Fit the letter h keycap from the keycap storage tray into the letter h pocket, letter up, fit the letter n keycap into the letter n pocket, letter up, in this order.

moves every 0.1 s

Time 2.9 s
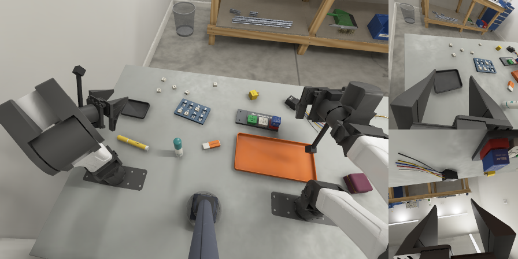C559 R592630349509543590401510505075 L432632361554553565581486443075

L500500500500500500460
L503503500499501502460
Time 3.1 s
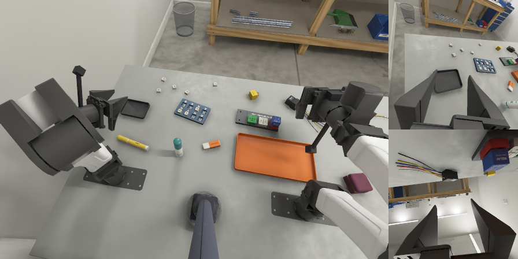C559 R592630349509543590401510505075 L432632361555553565581486443057

L508506501498502506460
L518505504500507514480
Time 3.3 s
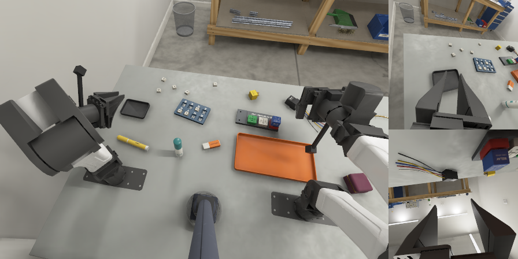C559 R592630349509543590401510505075 L434632361555553564580487442026

L529501508502514523500
L540501509505523529500
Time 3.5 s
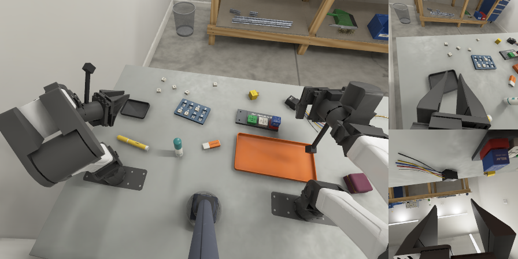C559 R592630349509543590401510505075 L440631362556557560575495434026

L545505508506531533500
L544506506506536535500
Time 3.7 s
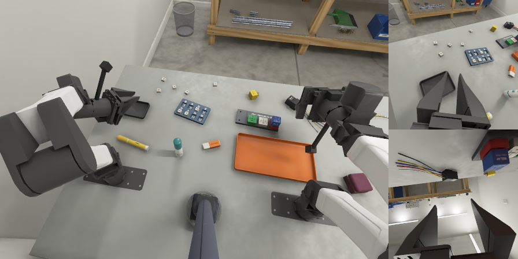C559 R592630349509543590401510505075 L448632361558563551563504423026

L542505504508540535500
L539507500508542535500
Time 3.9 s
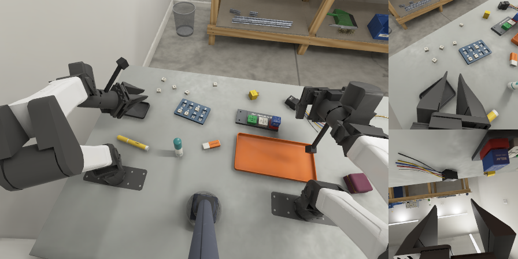C559 R592630349509543590401510505075 L456631363558569543545517412026

L538509496508543534500
L535511493508543533500
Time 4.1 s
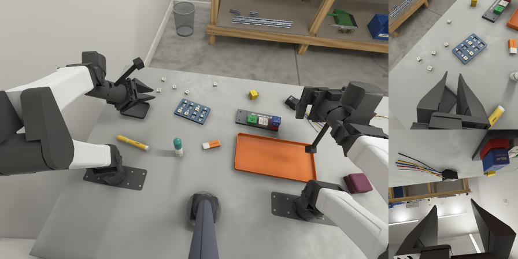C559 R592630349509543590401510505075 L463632362556576534523525406026

L531511493509544532500
L528512494511545531500
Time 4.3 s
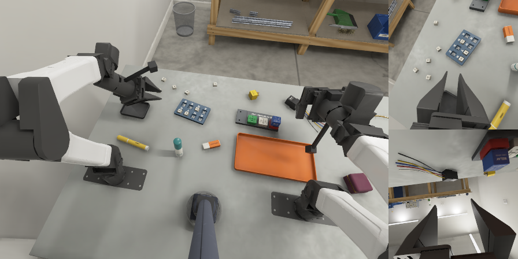C559 R592630349509543590401510505075 L469632362552581527500531405026

L526511496512546531500
L523511496513546530500
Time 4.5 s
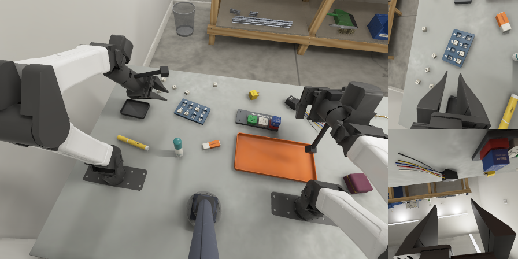C559 R592630349509543590401510505075 L475633362547586521475535410026

L521510496514547529500
L519510497514547528500
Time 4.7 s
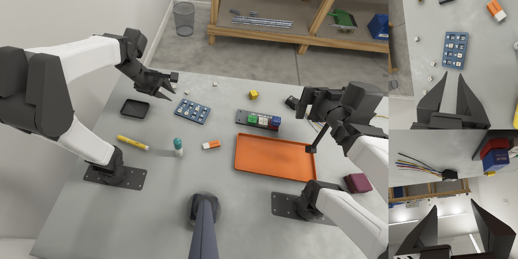C559 R592630349509543590401510505075 L480634361541589517453538420026

L517511497514547528500
L516511499515548527500
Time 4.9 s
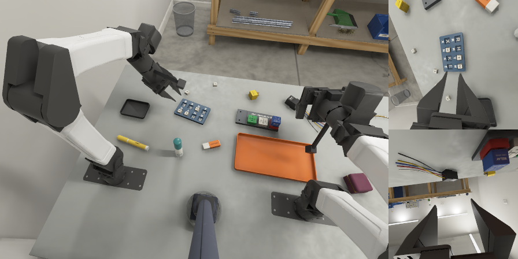C559 R592630349509543590401510505075 L484635361535592515433537436026

L516512501515548526500
L515512503516549526500
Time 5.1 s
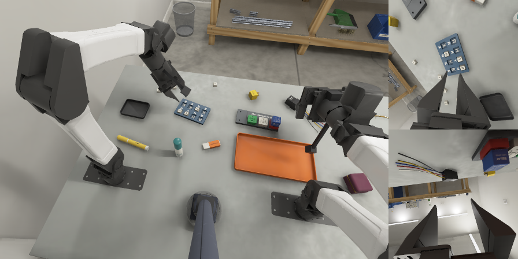C559 R592630349509543590401510505075 L488636361529594515417533455026

L515511505517549525500
L516510507519549524500
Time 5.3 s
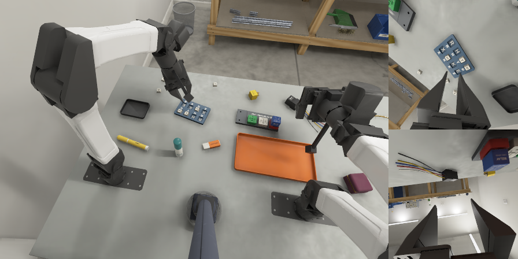C559 R592630349509543590401510505075 L492637361524596517407527477026

L519509511521548522500
L519509513521545520500
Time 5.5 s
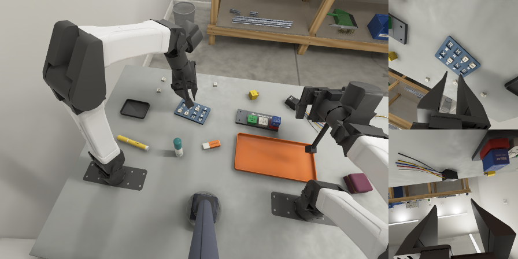C559 R592630349509543590401510505075 L496639362520596520402520500026

L518510514520540518500
L513512512517534515500
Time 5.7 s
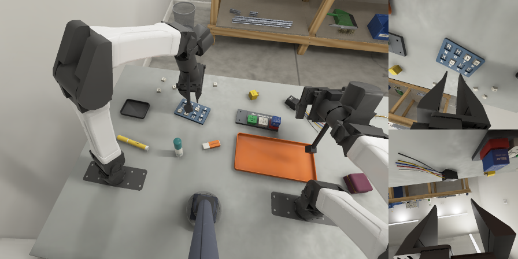C559 R592630349509543590401510505075 L499640361517596524403512520026

L506516508513529514500
L502517505510522511500
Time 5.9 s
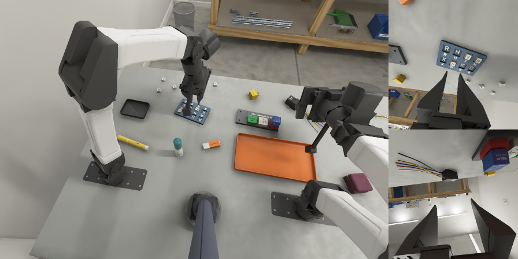C559 R592630349509543590401510505075 L500642361515595526406505533026

L501518503508517509500
L500518502505511507500
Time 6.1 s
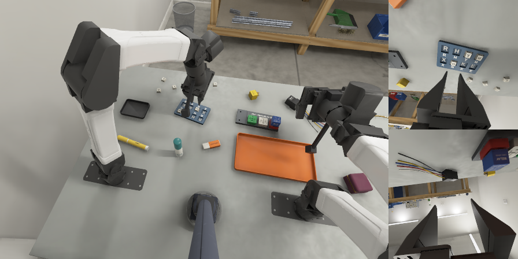C559 R592630349509543590401510505075 L500643361514595529408502540026

L498519501
hold
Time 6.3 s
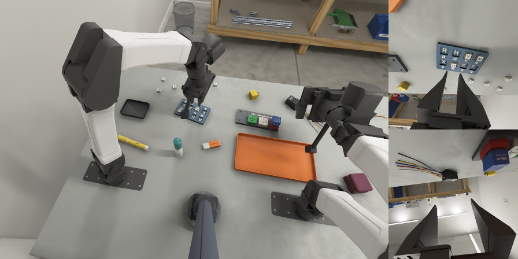C559 R592630349509543590401510505075 L500644361514595529409500542026

hold
hold
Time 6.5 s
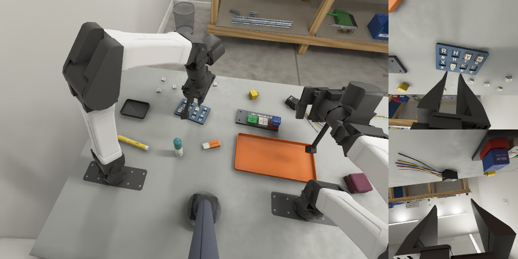C559 R592630349509543590401510505075 L500645361513595529409500542026

hold
L498511501
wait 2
L500514504502499502500
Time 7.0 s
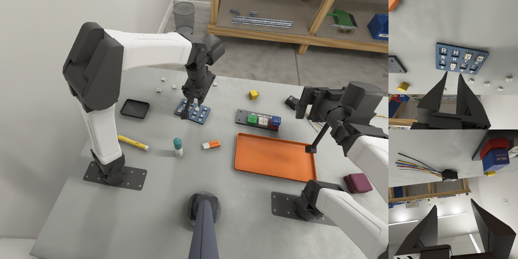C559 R592630349509543590401510505075 L500645361514595529409500542026

L503518507503497500500
L505523509504496500500
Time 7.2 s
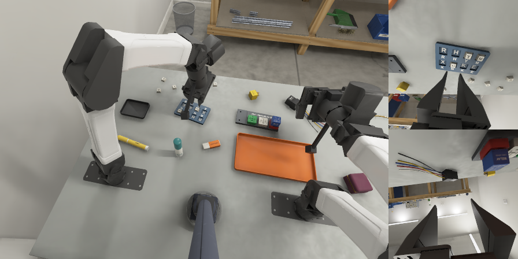C559 R592630349509543590401510505075 L501645362514594530409500542026

L506527510504496500500
L505529509
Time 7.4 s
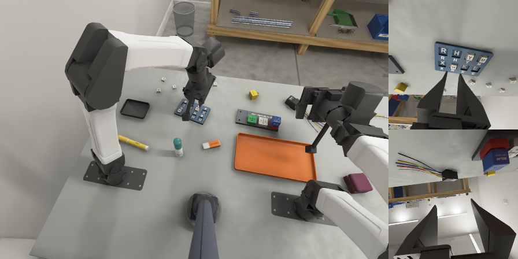C559 R592630349509543590401510505075 L501647363514594531409500541026

L503528506
L500525504
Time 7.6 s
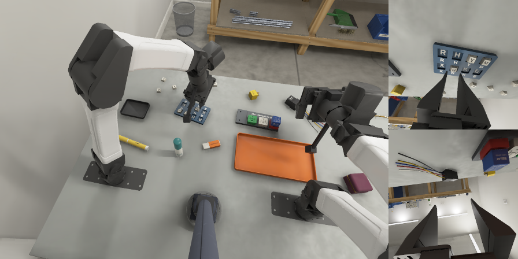C559 R592630349509543590401510505075 L502651363514594532409499541026

L499522503
L498519502501498502500
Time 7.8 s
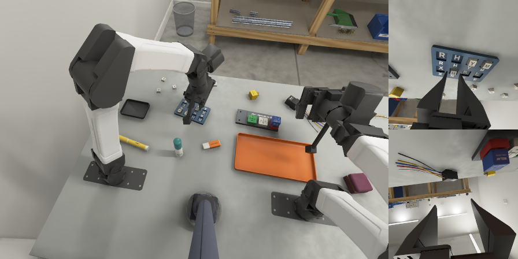C559 R592630349509543590401510505075 L502653363514594532409500541026

L498517501
hold
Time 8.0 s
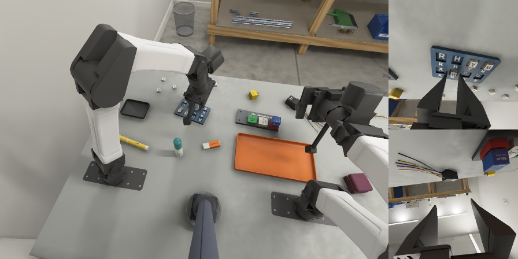C559 R592630349509543590401510505075 L502654364514594533409499541026

hold
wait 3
L498511500501498502486
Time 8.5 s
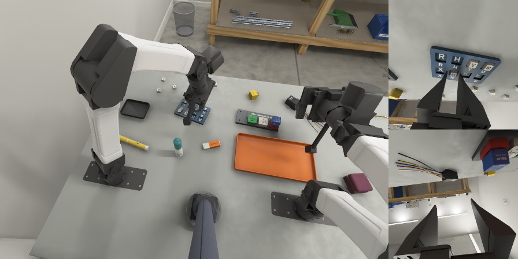C559 R592630349509543590401510505075 L502654364514593533409499541026

hold
hold
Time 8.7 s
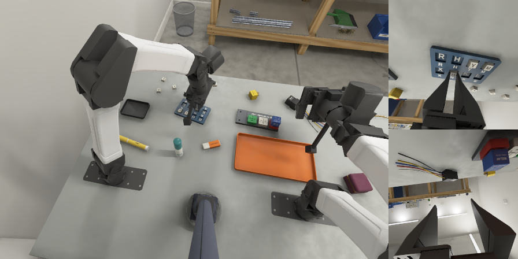C559 R592630349509543590401510505075 L502654364514593533409499540014

hold
hold
L497511500500498502497
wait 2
L498498499501498501500
L499486497501498499500
L499477493496499496500
L499471488492500493500
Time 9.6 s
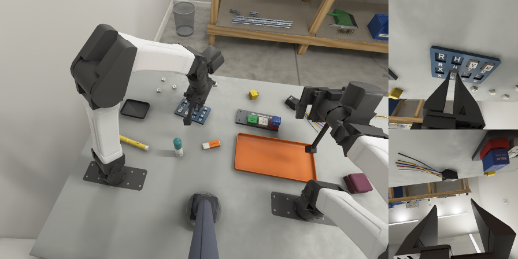C559 R592630349509543590401510505075 L502654364514593533408499540014

L499468485488502491500
L500469484486504489500
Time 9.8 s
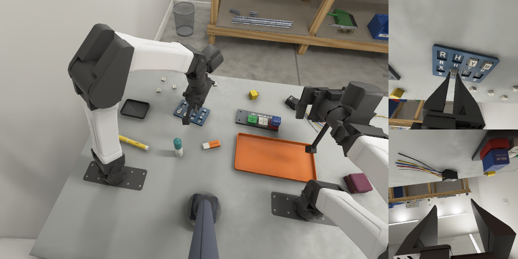C559 R592630349509543590401510505075 L501652362515595529409503540014

L496479481485504490500
L491489478485504492500
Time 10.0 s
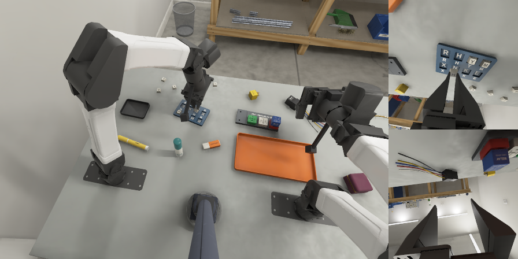C559 R592630349509543590401510505075 L501649361520595523409509540014

L491494477486503494500
L492496480489503494500
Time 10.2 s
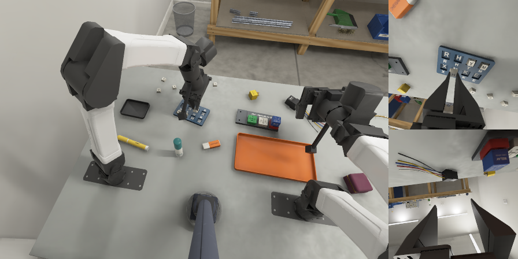C559 R592630349509543590401510505075 L500648359523596518409514540014

L495498485493502494500
L498499491497502494500
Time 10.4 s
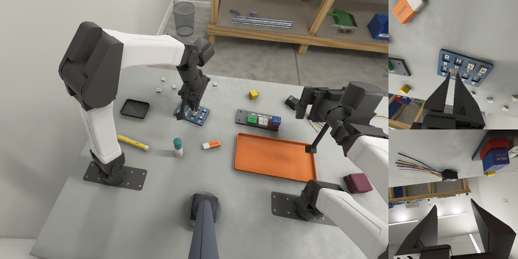C559 R592630349509543590401510505075 L499649357525596514410517539014

L500498494
L501497497
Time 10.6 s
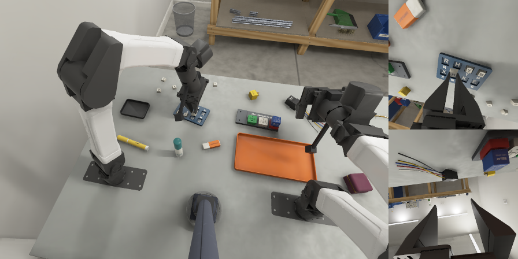C559 R592630349509543590401510505075 L498649356525596512410518539014

hold
hold
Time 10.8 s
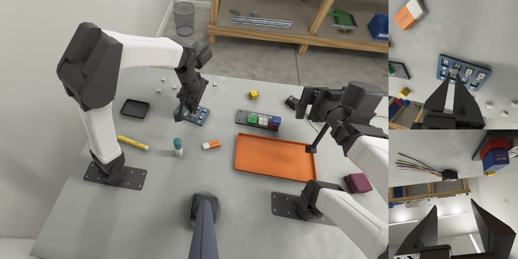C559 R592630349509543590401510505075 L498650355525596511410519539014

hold
hold
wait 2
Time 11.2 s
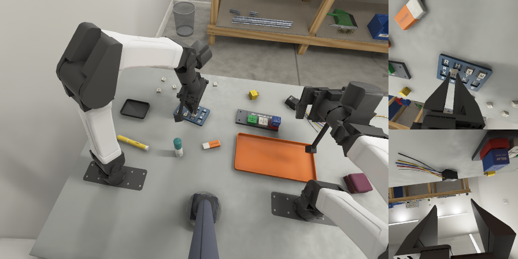C559 R592630349509543590401510505075 L498650356526596512410519539014

hold
L493506492496503501500
L487515485492504505500
L489518488
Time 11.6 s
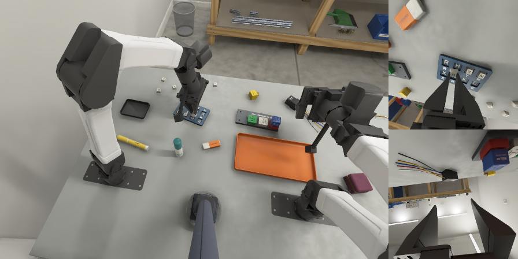C559 R592630349509543590401510505075 L498650355526596511410519540014

L493520493493503504500
L495519495494502503500
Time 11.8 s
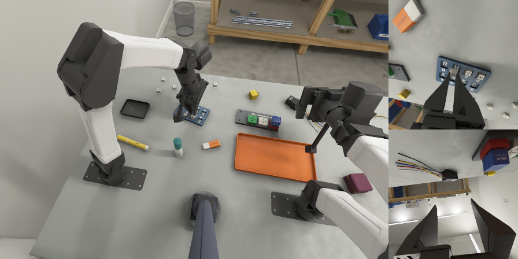C559 R592630349509543590401510505075 L498652355524597509410518541014

L497516496
hold
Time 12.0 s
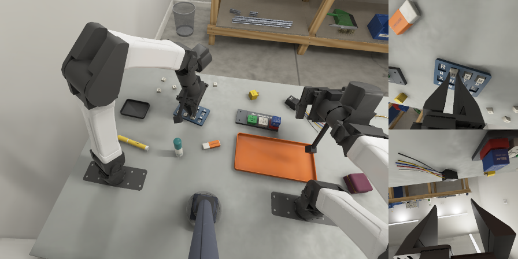C559 R592630349509543590401510505075 L497653354523597508410518540014

L498508497
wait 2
L495500503503501501500
L494493508507500502500
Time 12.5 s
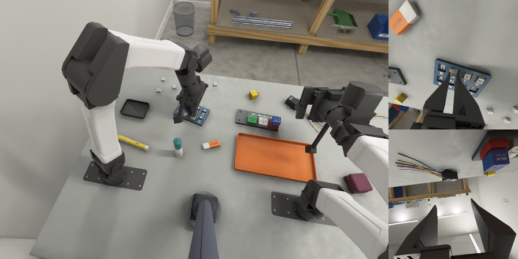C559 R592630349509543590401510505075 L497653354523597508410518540014

L494492510509500502500
L496492512509500501500
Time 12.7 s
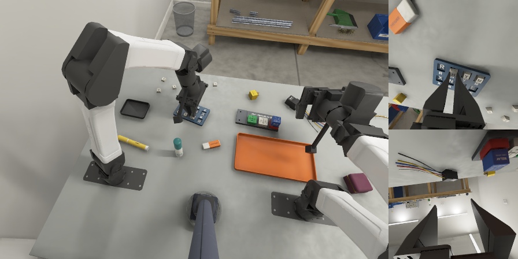C559 R592630349509543590401510505075 L497653355521597510410516540014

hold
L498495509
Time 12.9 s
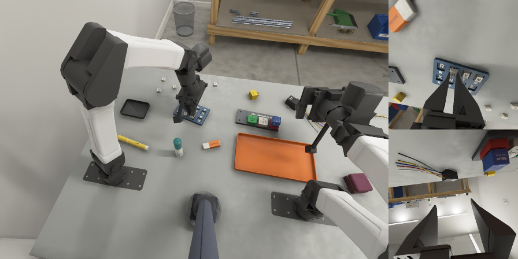C559 R592630349509543590401510505075 L496653356521597511410515540014

L498504507504500501500
L497512505501500503500
L496515505
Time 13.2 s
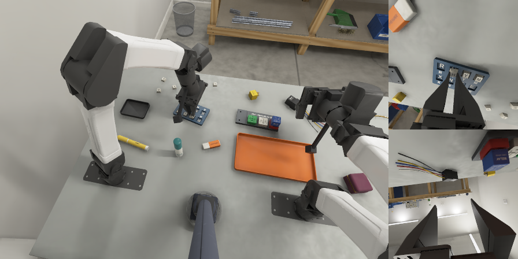C559 R592630349509543590401510505075 L496653356521597511410515540014

L496516504
L496516504501501504500
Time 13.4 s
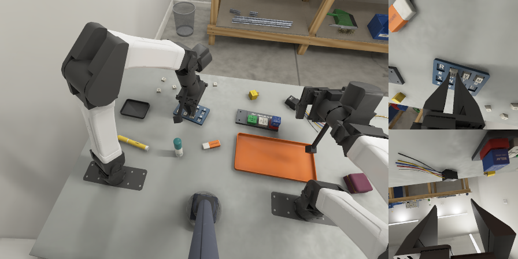C559 R592630349509543590401510505075 L496654356521597511410515540014

hold
L496512504501501503500
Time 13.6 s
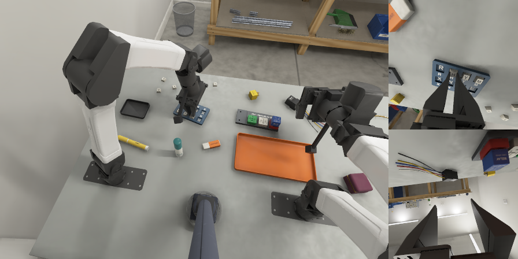C559 R592630349509543590401510505075 L496654356520597511410514540014

hold
hold
L496511503501501503512
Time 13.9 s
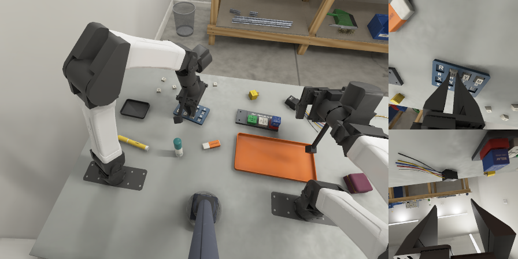C559 R592630349509543590401510505075 L496654356520597511410514540014

hold
hold
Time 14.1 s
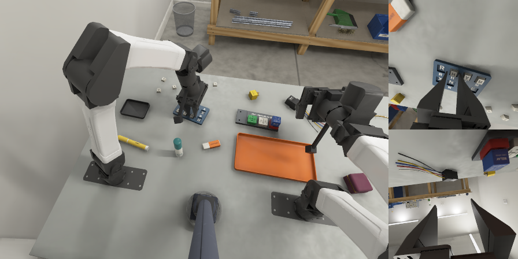C559 R592630349509543590401510505075 L496654356520597511410515540026

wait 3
L495494505502500503500
L495480507503498503500
L499476512503492506500
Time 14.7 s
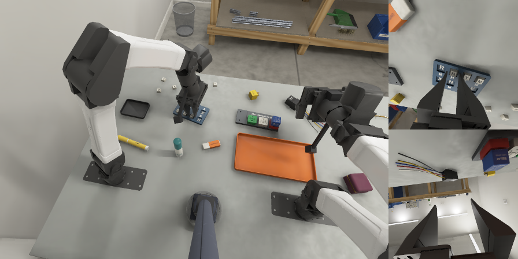C559 R592630349509543590401510505075 L496654356519598511409514540026

L505476520504486509500
L513479533507480509500
